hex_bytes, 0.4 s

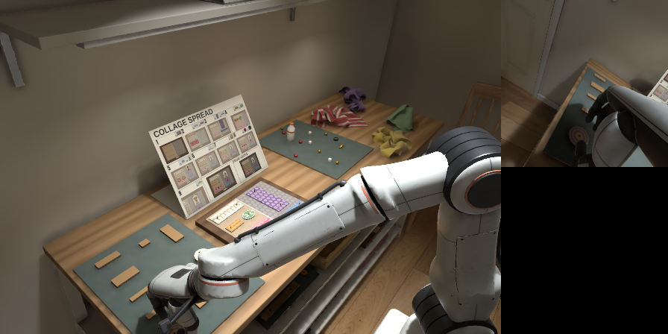R -152 749 493, -3 100 -6, -72 2 69, 24, tips 23 34 155, 24 99 156, 9 62 106, -14 57 94, -30 56 85. Base. Camera 790, 1 54 84, 100 -3 0

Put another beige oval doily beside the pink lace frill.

7EE80486B7F38117D7D1A800800800800800800800800800800800800800800800800800800
